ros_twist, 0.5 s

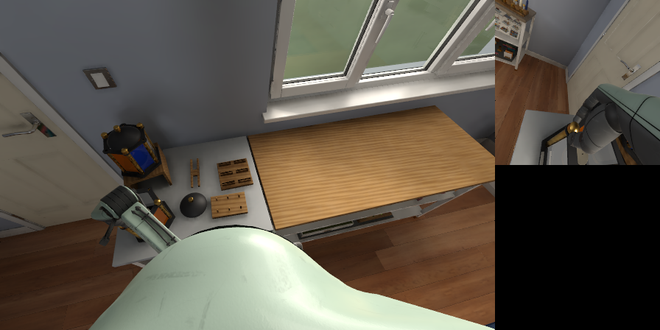R 431 405 931, 0 0 -100, 46 89 0, 9, tips 17 35 149, 22 74 150, 8 54 84, -13 50 74. Base. Camera 101 -13 1667, 56 -10 -82, -18 -98 0

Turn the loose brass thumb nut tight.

twist: {linear: {x: 0.000, y: 0.000, z: 0.000}, angular: {x: 0.00, y: 0.00, z: 0.00}}
gripper: {position: 0.015}
thumb: {thumb_x: -0.026, thumb_y: -0.022, thumb_z: 0.004}
index: {index_x: 0.018, index_y: 0.022, index_z: 0.004}
middle: {middle_x: 0.000, middle_y: 0.000, middle_z: 0.000}
ring: {ring_x: 0.000, ring_y: 0.000, ring_z: 0.000}
cmd_vel: {linear: {x: 0.000, y: 0.000}, angular: {z: 0.000}}
